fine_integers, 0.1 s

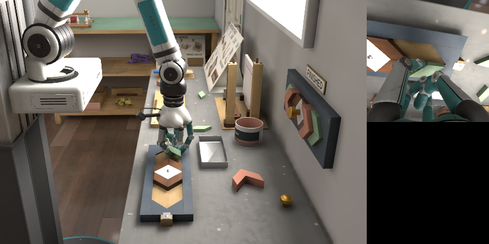R 420 -63 40, 0 0 -100, 71 70 0, 28, tips 0 -21 147, -21 7 87, 13 18 147, -13 18 147, 14 5 113. Base. Camera 437 -1163 622, 1 91 -41, 100 -1 0
42026,-6290,4037,12118,28971,-46,2751,0,-2138,14663,-2133,688,8738,1294,1778,14742,-1267,1785,14742,1421,452,11316,0,0,0

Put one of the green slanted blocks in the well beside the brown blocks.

42118,-6085,3844,12111,28966,-45,1234,0,-1506,14356,-2031,611,9138,1269,1299,14565,-1235,1335,14575,1664,571,10864,4,4,0
